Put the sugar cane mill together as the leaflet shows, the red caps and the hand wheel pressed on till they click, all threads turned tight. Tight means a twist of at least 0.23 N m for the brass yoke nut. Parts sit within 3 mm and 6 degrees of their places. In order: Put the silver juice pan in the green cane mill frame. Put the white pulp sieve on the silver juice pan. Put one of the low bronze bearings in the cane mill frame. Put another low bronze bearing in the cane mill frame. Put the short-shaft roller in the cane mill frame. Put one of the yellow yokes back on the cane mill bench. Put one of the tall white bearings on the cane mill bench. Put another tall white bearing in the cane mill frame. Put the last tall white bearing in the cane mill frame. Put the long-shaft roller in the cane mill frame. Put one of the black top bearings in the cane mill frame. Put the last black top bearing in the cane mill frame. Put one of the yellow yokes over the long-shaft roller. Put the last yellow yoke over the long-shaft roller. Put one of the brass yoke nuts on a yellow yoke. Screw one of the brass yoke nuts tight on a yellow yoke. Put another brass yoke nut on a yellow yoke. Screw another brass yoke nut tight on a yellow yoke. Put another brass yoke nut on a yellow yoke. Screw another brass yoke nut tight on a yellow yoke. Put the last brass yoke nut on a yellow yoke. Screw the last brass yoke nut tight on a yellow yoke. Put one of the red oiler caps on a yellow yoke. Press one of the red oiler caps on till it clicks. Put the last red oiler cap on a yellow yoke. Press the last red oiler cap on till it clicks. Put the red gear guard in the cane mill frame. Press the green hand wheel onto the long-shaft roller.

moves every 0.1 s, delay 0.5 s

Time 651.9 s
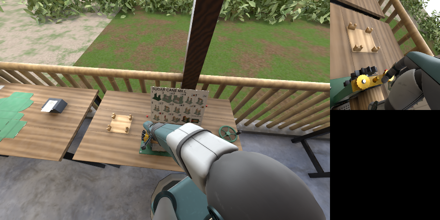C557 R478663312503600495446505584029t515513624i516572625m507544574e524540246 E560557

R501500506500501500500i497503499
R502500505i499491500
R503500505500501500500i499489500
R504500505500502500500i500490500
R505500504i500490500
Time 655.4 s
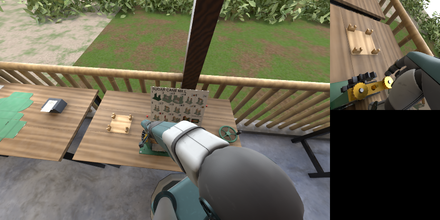C557 R475663314503600496445505584040t515513624i515593625m507544574e523542247 E560557

R508500500500501500500i500491499
R509500500499502500500i499489499
R509500499i499488499
R507500497500501500500i500488500
R507500494i501487500
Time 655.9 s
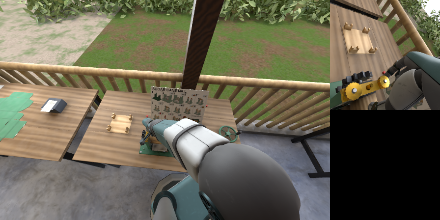C557 R477663317503600496447505585037t515513624i516586626m507544574e523542248 E560557

R506500493i502488500
R503500493i502488500
R500500492
R498499493500499500500i501498500
R497500493i502501500
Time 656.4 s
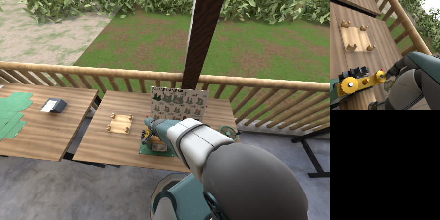C557 R480663317503600496449505586035t515513624i514583625m507544574e525542248 E560557

R497500493i502502500
Ri503502500
Ri503501500
R495499497i504501500
R495499497500498499500t500502500i504497500
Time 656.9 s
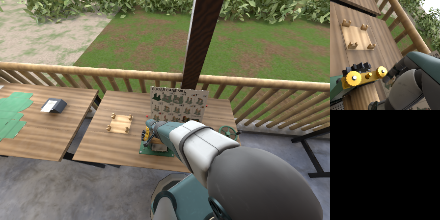C557 R481663315503600496449505586031t515513624i514575625m507544574e525541246 E560557

R493495498501497499500t500506500i502494500
R491489500502495499500i501495501
R488487502504492497500t500505500i501495501
R487492506506488496500t500501500i501500500
R487498510507486495500t500507499i501493499m500500499
R487500511508486494500t500502500i500499500m499500500
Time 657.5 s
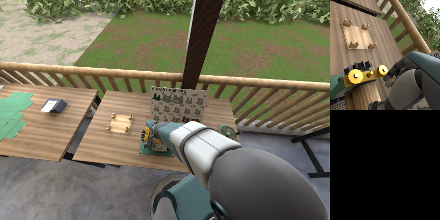C557 R481663314503600495449506586032t515514624i514579625m507544574e525540246 E560557

R488501509508487495500i500501500
R490502509507489495500m500500501
R493507506505492497500
R497514502
R499512500
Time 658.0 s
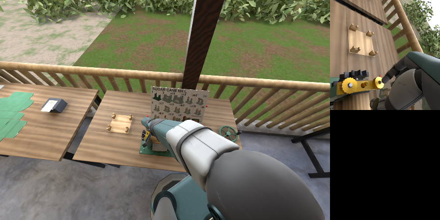C557 R477660318510599506434502575020t515521624i516570625m507544574e525540245 E560557

R500506499500500500500
hold
hold
hold
hold
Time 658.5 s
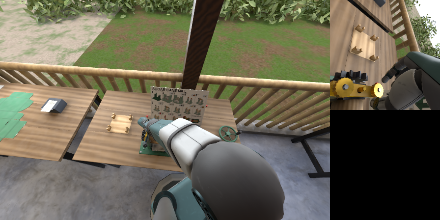C557 R473664322514598516424500565022t515521624i515573625m506543575e521543249 E560557

hold
hold
R499500499
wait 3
Rt500506500i500496500
hold
Ri500496500
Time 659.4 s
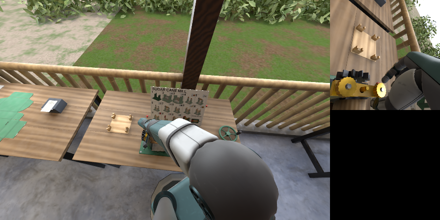C557 R473664322514598516424500565022t515521624i515573625m506543575e521544250 E560557

Rt500505500i500496500
Rt500499500i500496500
Rt500499500i500496500
Ri500496500
Ri500496500
Ri500496500
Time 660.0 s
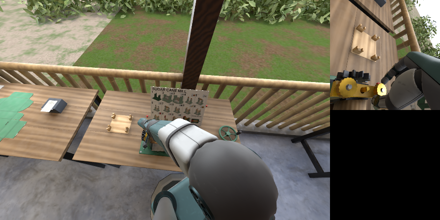C557 R473664322514598516424500565015t515526625i516569625m506543575e521544250 E560557

Rt501509498i501494498m500500499
Rt502526492i503478491m500500497
Rt505540483i507465481
Rt505543479i508461477m500500497
Ri508460477m500500497
R500499500499502501500i509460477m500500497
R501499501497506503500t505542478m500500497
R501499502495509504500i508460476m500500497
R502499502495510505500
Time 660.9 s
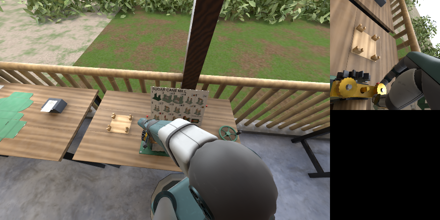C557 R473664322514598516424500565010t515528624i515562625m506544573e521544250 E560557

R502499502496508504500m500500497
R501499502498505502500
Rm500500497
hold
hold
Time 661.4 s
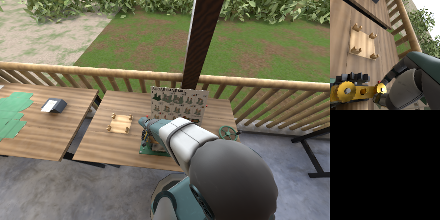C557 R473664322511599510431500572009t514529624i516562625m507544568e521544251 E560557

R502499502498504502500t508542478m500501499
R502499503497509505500
R502499503496510506500
R503499502496510505500
hold
R502499502499502501500
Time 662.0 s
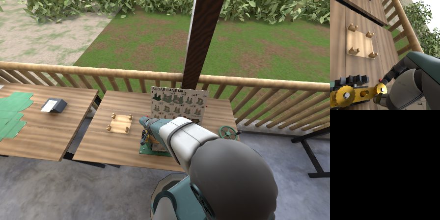C557 R473664322508599507435500576009t513529624i516562625m507544564e521544251 E560557

Rt511542478i507460477
hold
R502499502500501501500
R502499502499504502500t512542478
R503499502498506504500
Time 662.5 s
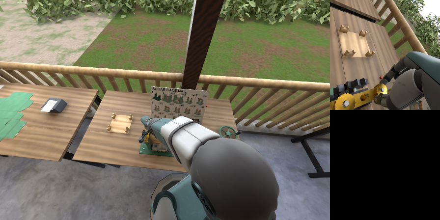C557 R473664322501600500447501585009t511529624i517562625m507545563e522544251 E560557

R503499502498507504500
R503499502498507504500
R502500502499505503500
hold
Rt513543477i508461477
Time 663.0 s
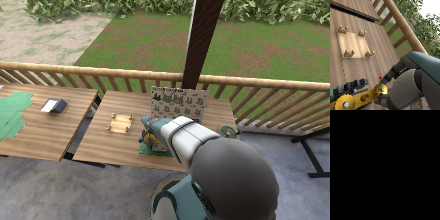C557 R473664322499600499449500586009t511529624i517562625m507545563e522544251 E560557

hold
R502499502499501500500
R502499502499504502500
R503500502499507504500
R503500501498508505500i509462478
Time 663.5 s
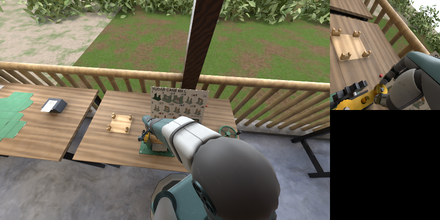C557 R473664322493600497457500590009t512529624i517562625m507545563e522544251 E560557

R503500501498508505500
hold
hold
hold
R503500502499505503500
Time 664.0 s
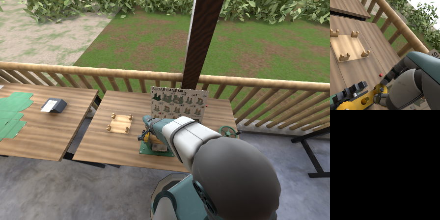C557 R473664322490599496461500592009t513529624i516562625m507545563e522544251 E560557

R504500502498510506500
R504500501498511508500
R504500501498510508500
R504500501499507505500t515543477i509462479
hold
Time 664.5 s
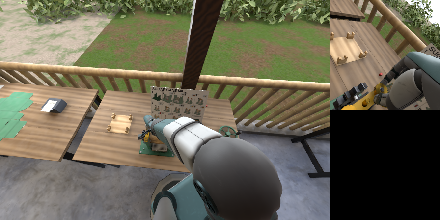C557 R473664322486599495467500594009t513529624i516562625m507545563e522544251 E560557

hold
hold
R502500501
hold
hold
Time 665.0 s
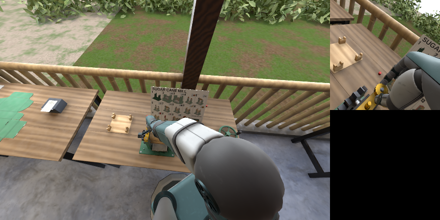C557 R473664322474596495481500598009t511529624i516562625m507545563e523544251 E560557

hold
Rt517543477
hold
hold
R501500501
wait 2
Rt513533486i506470486
Rt505512497i502489497
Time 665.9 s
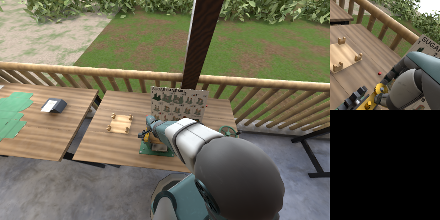C557 R473664322474596495481500598009t512529624i515562625m507545563e523544251 E560557

Rt500499500i500501500
Rt500497500i500503500
Rt501496500i500505500
Rt502491500i499511500m500499505
Rt503491500i499509500m500498507
Rt502496500i499504500m500498508
Rt501500500m500500506
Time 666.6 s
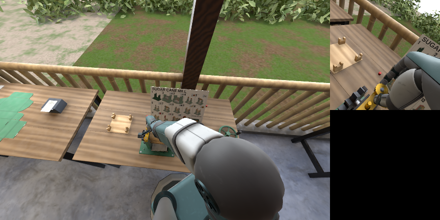C557 R473664322473596495481500598010t512528624i516563625m507545563e523544251 E560557

Rt501502500
Rm499501503
hold
R500500500500499499500
R500499500501495496500
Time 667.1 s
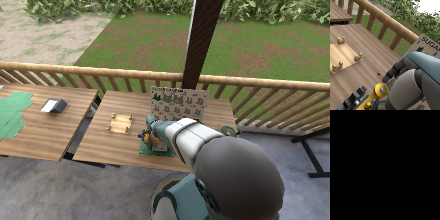C557 R474664322473596495482500598025t514519624i515574625m507543570e523544251 E560557

R499499500502490492500
R498499500503488491500
R498500500503487491500
R499500500503487491500
R498499499503487491500
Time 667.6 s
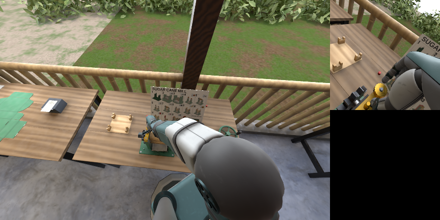C557 R474664322475597495481500598023t515520624i515573625m506543574e523544251 E560557

R498499499504487492500
R498500499505487492500
R498500499505487492500
R498500498505487493500
R499500498505487493500
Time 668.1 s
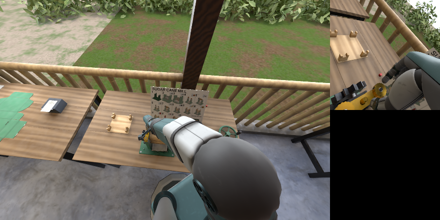C557 R474664322492600496459500591023t515520624i515573625m506543574e522544251 E560557

R499500498506487493500
R499500499506487493500
R499500498506488494500
R499500498504493496500
R500500499502497499500
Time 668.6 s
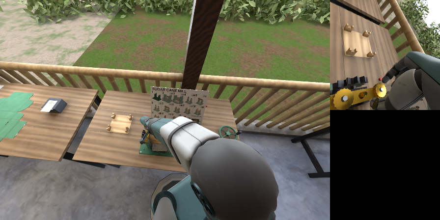C557 R473664322507600505438500578023t515520624i515573625m506543574e521544251 E560557

R500500500
hold
hold
hold
R499500499
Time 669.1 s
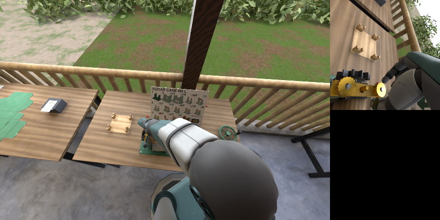C557 R473664322515598516424500565023t515520624i515573625m506543574e521544250 E560557

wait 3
Rt500504500i500495500
hold
Rt500504500i500495500
Rt500504500i500495500
Ri500495500
Rt500503500i500495500
Rt500498500i501494500
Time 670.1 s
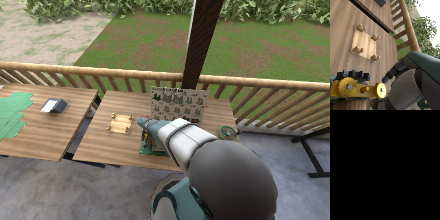C557 R473664322514598517424500565022t515521624i515572625m506543574e521544250 E560557

Ri501494500
Rt501516496i502484495m500500499
Rt503533488i505470485m500500497
R501500499t505541482i508463478
Ri507464479m500500497
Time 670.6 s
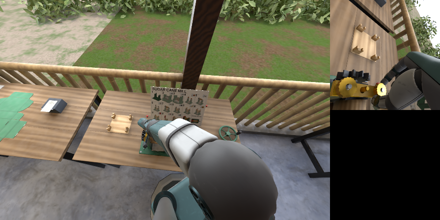C557 R473664322514598517424500565013t515526624i515565626m506543574e521544250 E560557

Rt506541481i507462478m500500497
Rt506543479i508461476m500500497
R501499500498503501500t507543479m500500497
R501500500496507503500m500500497
R502500501495510505500
R502500501495511505500m500500497
R502500500496508504500
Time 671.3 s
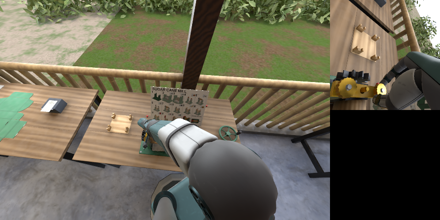C557 R473664322514598517424500565010t514528624i516561625m506544570e521544250 E560557

R502500500498504502500t511543478m500500497
hold
hold
R502500500499503501500i508461477m500501499
R502500501497506503500
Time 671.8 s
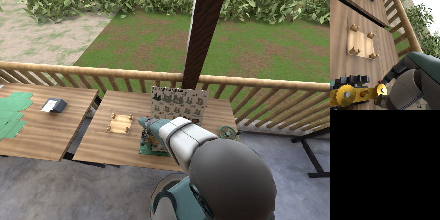C557 R473664322509599508434500575009t511528624i516561625m506544566e521544251 E560557

R502500501497507503500
R502500501497506503500t514543479
R502500500498504502500
hold
R502500500t516543478
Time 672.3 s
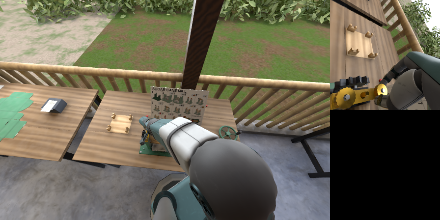C557 R473664322507600505437500578009t510528623i516561625m506544563e521544251 E560557

hold
R502500500500501500500
R502500500499502501500
R502500500499504502500t517543478
R502500501498505503500
R502500501498505502500t518544477i508462477
Rt509541478
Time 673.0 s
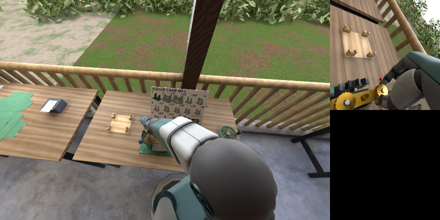C557 R472664322503600502443500582009t509528623i516561625m506545563e521544251 E560557

R507501498499501500500t495517491i508465478
Rt493507498i507468480
R508499495
Rt494509495i508465478
Ri508465477
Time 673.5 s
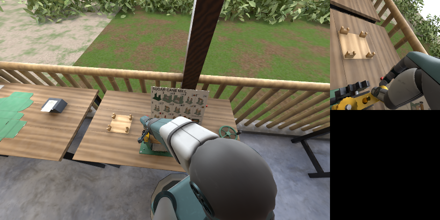C557 R472664322499600500447500585000t526552615i517554623m506545563e522544251 E560557

R503498498500500500500t493510494
R503499499
R504499498t494510494i507468477
Rt494510493i507468476
Ri507469476
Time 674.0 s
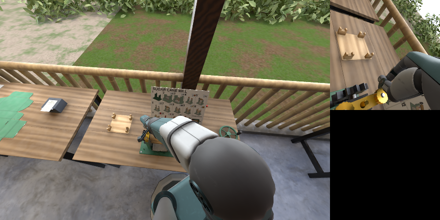C558 R472664322499600500448500586000t527560613i517552623m506545563e522545251 E560557

R504499497500500500500t494508495i506471478m500500499
Rt493502499i504477483m500501497
R502499499t493496503i502484489
Rt492490507i501491494
Rt491484509i498498498m500501498
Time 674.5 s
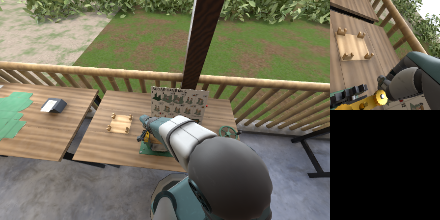C557 R471664323499600500448500586000t528559613i517549622m506545563e521545251 E560557

Rt490478510i497506502m500501498
Rt491477509i497507503m500500501
R501498499i496506502m500498505
Rt492485504m500498506
R502501499500500500500t492489503m500498506
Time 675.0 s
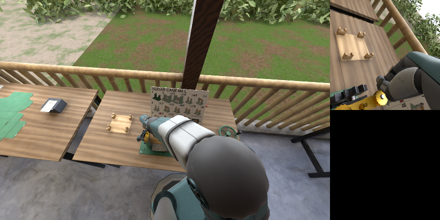C557 R471665324499600500448500586000t529557615i518548621m506546560e521545252 E560557

R501499500
Rt492491502m500500503
Rt492493502
hold
Rm500500501
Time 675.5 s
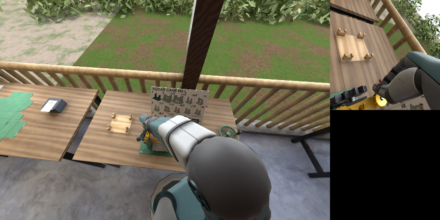C557 R470664324498600500448499586000t525544622i516556624m506545562e521545252 E560557

Rt492492502i497502500m500500501
Rt491486503i496510501m500499503
Rt491480503i496517501m500500505
Rt491479503i496517500m500500505
Rt489476502i497511499m500500502
R504501497t487475502m500500502
Rt484474502
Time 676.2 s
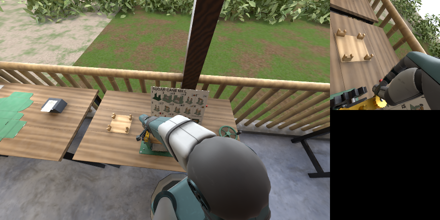C557 R470664324498600500448499586000t524542622i516558624m506544568e521545252 E560557

Rt482473502i499500500
Rt481473501i500498500
Rt487487499
Rt503506501
Rt508513501i500498500
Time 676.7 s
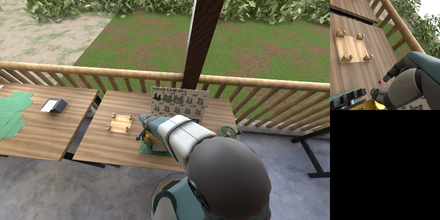C557 R470663324498600500449499586012t524533621i513577624m506543573e521545252 E560557

R501495499t509514501
R503488497
R504484497t503505500
R503485498i500499501
R501490499
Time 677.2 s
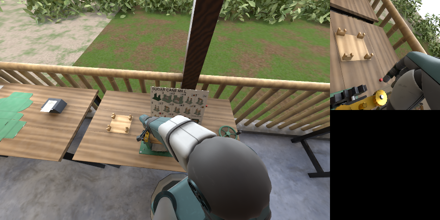C557 R470664323498600500448499586035t508509624i514576624m506543574e521545252 E560557

R500495500
hold
hold
R500500500500499500500
R500500499501497498500
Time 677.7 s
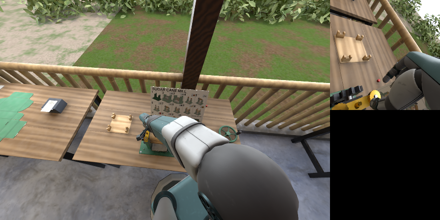C557 R472658323498600500448499586023t515521625i514575625m506543574e523542248 E560557

R501501498503494496500
R502501497504492495500
R502500497504491495500
R502500497505490495500
R502501497505490494500
R502501497504490494500
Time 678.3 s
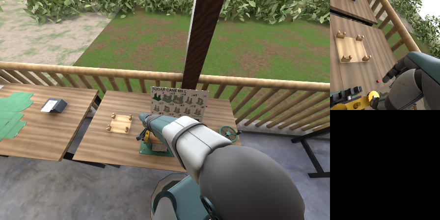C557 R472657322500600500447499585023t516521625i514575626m506543574e523542247 E560557

R502500498504491495500
R501500498504493496500
R501500498503494497500
hold
R500500499500499499500
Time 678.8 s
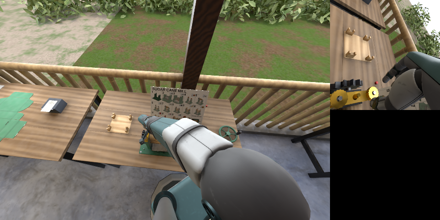C557 R473657321508599509434498575023t516521625i514575626m506543574e523541247 E560557

hold
hold
R499501502
R497501503
hold
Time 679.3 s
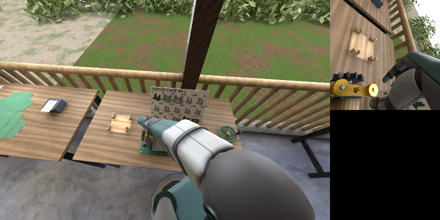C557 R474658321514598517424500565023t516521625i514575626m506543574e524541246 E560557

R499500501
hold
hold
R500507500
R500513499
R500515499
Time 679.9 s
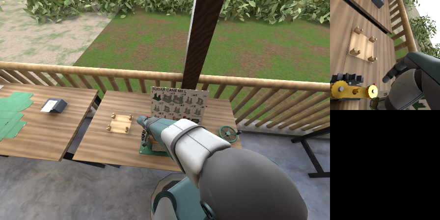C557 R473658321514598516424500565023t516521625i514575626m506543574e523541246 E560557

R500513500
R500508500
R500503500
hold
hold
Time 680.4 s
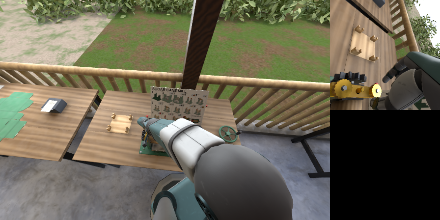C557 R473662322514598516424500565023t516521625i514575626m506543574e522543248 E560557

Rt499505500i500495500
hold
Ri500495500
Rt500505500i500494500
Rt500505500
Rt501500500i500494500
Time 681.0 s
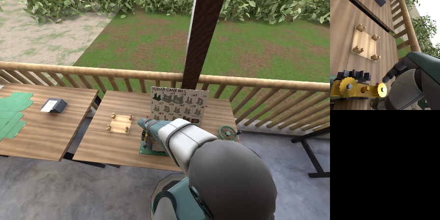C557 R473665322514598516424500565023t516521625i514574626m506543574e521544250 E560557

Ri500494499
Ri500494499
Rt501519495i502485495m500500499
Rt503536486i505470486m500500497
Rt506546476i509460476
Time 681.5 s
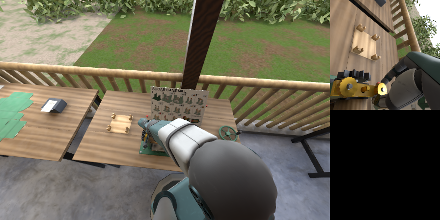C557 R473665322514598516424500565013t515527625i515567626m506543574e520544250 E560557

Rt506544477m500500497
Rm500500497
R500499501498504502500t508543478i508460477m500500497
R501499502496508504500t508543477m500500497
R501499502495510505500
R502499502495510505500t509544477i508461477m500500497
R502499502497507504500
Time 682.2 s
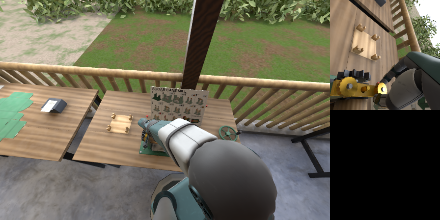C557 R473665321514598516424500565008t514529624i516562625m507543571e520544250 E560557

hold
Rt513544477m500501498
R501499501
hold
R501499501499503501500t513544477m500501498
